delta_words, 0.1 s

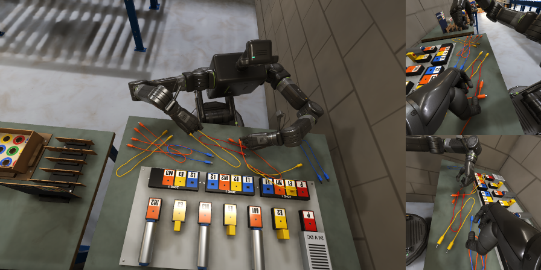R 12 756 454, 14 97 22, 83 0 -56, 12, tips 17 28 107, 18 66 108, 6 43 74, -10 41 66, -21 39 59. L 289 833 441, -10 89 44, 97 0 22, 12, tips 17 -28 106, 17 -66 108, 6 -44 74, -10 -40 66, -22 -39 59. Base. Camera 1742, 7 88 47, 100 -8 0

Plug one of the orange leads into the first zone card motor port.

R right 0 open 1t500500500m500500500r500500500l499500500 L left 16 down 31 away 1 tipaway 3 cw 9 open 1t500500500i499500500m500500500r500500500l500500500
